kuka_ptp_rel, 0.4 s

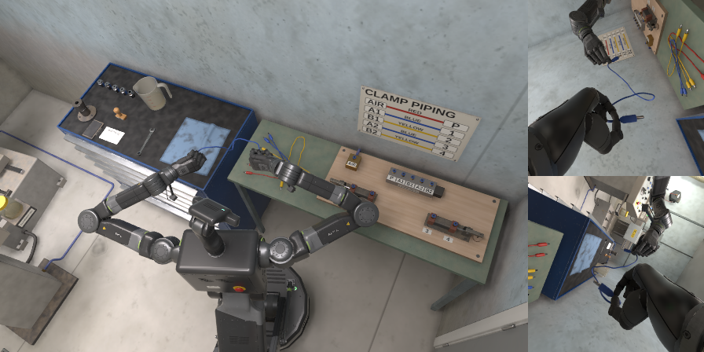R joints 97 65 -53 133 90 -50 -56, 426 -120 314, 92 22 -32, -26 96 -9, 0, tips 18 38 108, 19 52 109, 7 44 69, -10 41 61, -22 40 55. L joints 119 73 -83 140 67 -33 -20, 425 131 312, 94 -14 -32, 8 98 -20, 0, tips 17 -38 107, 19 -51 108, 7 -45 62, -10 -43 56, -22 -42 51. Torso joints 234. Base. Camera -347 -411 1594, 45 18 -87, 7 -98 -16

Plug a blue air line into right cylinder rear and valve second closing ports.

R: PTP_REL {A1 -0.04, A2 0.16, A3 0.05, A4 -0.09, A5 0.26, A6 0.05, A7 -0.30}
R: GRIP(0.1)
L: PTP_REL {A1 -0.01, A2 -0.09, A3 -0.05, A4 -0.23, A5 0.12, A6 0.09, A7 -0.22}
L: GRIP(0.4)
